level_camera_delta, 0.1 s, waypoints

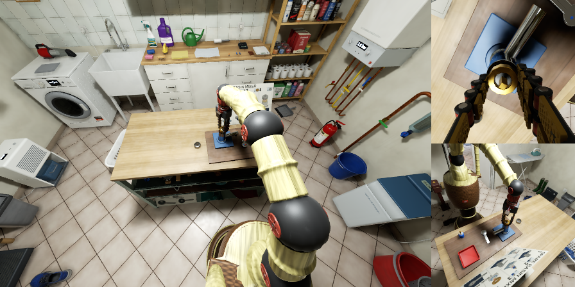R 48 733 647, 0 100 0, 66 0 -75, 40. Camera 1736, 0 81 58, 100 0 0

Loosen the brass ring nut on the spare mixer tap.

R501501501501447500491
